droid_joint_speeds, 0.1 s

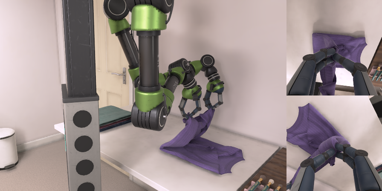R joints -46 -3 119 -30 -92 -127, 382 20 218, -3 6 -100, -97 23 5, 0, tips 0 -7 141, 12 10 144, -12 9 144. L joints -9 15 98 29 -90 130, 564 100 219, -3 6 -100, 43 -90 -7, 0, tips 0 4 140, 12 -6 144, -12 -6 144. Torso joints 745. Base. Camera -179 -930 590, 32 92 -25, 95 -33 1

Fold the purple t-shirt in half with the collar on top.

[-0.03, -0.01, 0.01, -0.02, -0.01, 0.02, 1.00, 0.000, 0.000, 0.000, 0.000, 0.000, 0.000, 0.000, 0.000, 0.000, 0.01, -0.02, 0.04, 0.00, -0.01, 0.00, 1.00, 0.000, 0.000, 0.000, 0.000, 0.000, 0.000, 0.000, 0.000, 0.000, 0.000, 0.079, -0.149, 0.00]
